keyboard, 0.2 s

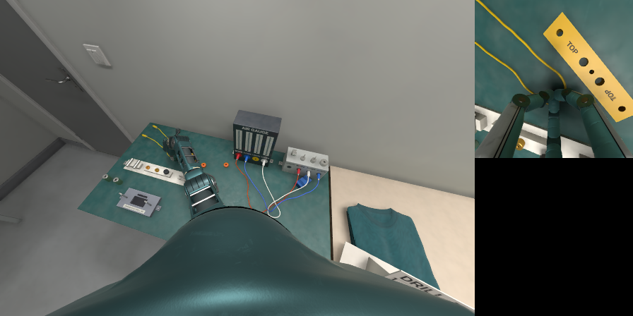R -343 736 505, -20 97 16, 78 25 -57, 0, tips 0 -7 152, 7 4 152, -7 4 152. Base. Camera 1552, 0 83 55, 100 0 0

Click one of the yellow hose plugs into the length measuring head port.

> d13 s16 k1 q8 l2 thumb 0 6 -2 index -7 -4 -3 middle 6 -3 -3
